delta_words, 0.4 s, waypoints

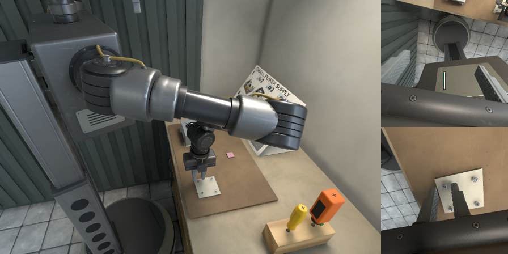R 35 649 514, 0 100 0, 98 0 22, 23. L -176 110 786, 0 100 0, 20 0 -98, 110. Base. Camera 703, 0 62 79, 100 -1 0

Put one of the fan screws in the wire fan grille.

R down 18 tipaway 0 L right 0 B500500500
